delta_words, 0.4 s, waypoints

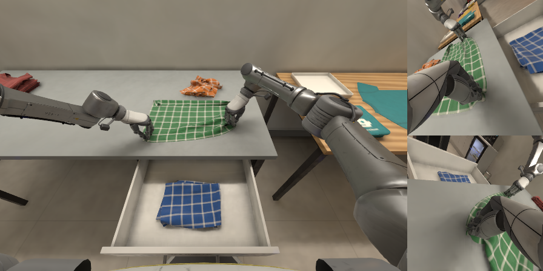R 152 545 561, -2 100 -1, -83 -2 -56, 0, tips 17 43 135, 26 54 136, 6 55 136, -11 52 131. L -270 545 473, 1 100 0, -95 1 -32, 0, tips 17 -41 136, 25 -56 136, 7 -56 137, -11 -52 131. Base. Head 0 49. Camera 1363, 0 75 66, 100 0 0

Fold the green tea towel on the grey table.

R right 1 down 1 near 1 tipaway 0 open 1t503521492i496487495m500494497r500500501 L left 1 down 3 tipaway 0t503477492i497515494m499508496r500500500 B500500500 E500500
